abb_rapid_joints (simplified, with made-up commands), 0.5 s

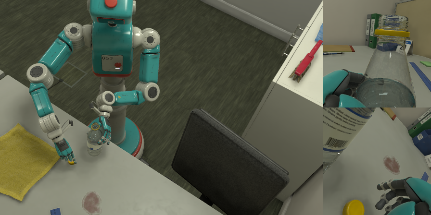R joints 78 40 -76 63 90 -49 -13, 477 -156 797, -6 9 -99, 85 53 0, 55, tips 10 -8 81, 13 69 82, 3 44 77, -8 34 71, -14 26 58. L joints 46 6 -59 98 -26 -73 128, 443 -58 861, 66 -59 -46, -71 -69 -12, 49, tips 12 7 81, 14 -53 83, 3 -52 84, -8 -51 81, -20 -71 66. Torso joints 266. Camera 1154 13 2029, -59 13 -80, 7 99 11
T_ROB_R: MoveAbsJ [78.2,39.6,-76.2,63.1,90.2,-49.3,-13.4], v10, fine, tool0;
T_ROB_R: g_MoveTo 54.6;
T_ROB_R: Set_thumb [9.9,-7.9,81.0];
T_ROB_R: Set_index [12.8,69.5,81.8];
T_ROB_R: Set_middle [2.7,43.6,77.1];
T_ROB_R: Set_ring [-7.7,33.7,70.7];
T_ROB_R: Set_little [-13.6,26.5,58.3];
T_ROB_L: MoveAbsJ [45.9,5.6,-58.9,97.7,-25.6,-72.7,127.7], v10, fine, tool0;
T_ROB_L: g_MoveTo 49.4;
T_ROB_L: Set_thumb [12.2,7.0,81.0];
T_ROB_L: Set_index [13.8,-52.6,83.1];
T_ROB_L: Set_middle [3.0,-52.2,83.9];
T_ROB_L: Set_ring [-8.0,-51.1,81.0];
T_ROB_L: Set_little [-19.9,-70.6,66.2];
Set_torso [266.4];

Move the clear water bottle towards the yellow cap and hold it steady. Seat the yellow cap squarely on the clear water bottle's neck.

T_ROB_R: g_MoveTo 63.4;
T_ROB_R: Set_thumb [10.0,-7.8,81.0];
T_ROB_R: Set_index [12.9,69.7,81.7];
T_ROB_R: Set_middle [2.8,69.0,82.8];
T_ROB_R: Set_ring [-8.1,70.1,80.1];
T_ROB_R: Set_little [-18.8,68.4,67.2];
T_ROB_L: MoveAbsJ [45.9,5.6,-59.0,97.5,-25.6,-72.6,127.8], v10, fine, tool0;
T_ROB_L: g_MoveTo 34.0;
T_ROB_L: Set_thumb [8.8,-11.4,83.0];
T_ROB_L: Set_index [13.4,-43.2,81.9];
T_ROB_L: Set_middle [3.1,-40.2,80.9];
T_ROB_L: Set_ring [-7.5,-46.7,79.9];
